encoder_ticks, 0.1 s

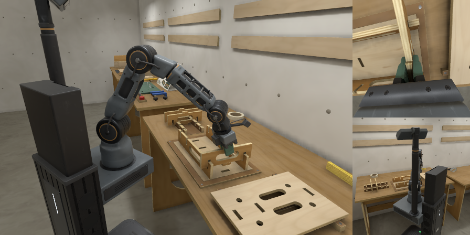R joints 62 20 109 16 35 -42, 313 -405 111, 27 -17 -95, -52 -85 0, 12. Torso joints 471. Base. Camera -435 -729 563, 73 58 -36, 62 -78 0
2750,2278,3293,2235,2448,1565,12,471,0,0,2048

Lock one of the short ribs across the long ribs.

2749,2279,3292,2236,2449,1562,0,471,0,0,2048
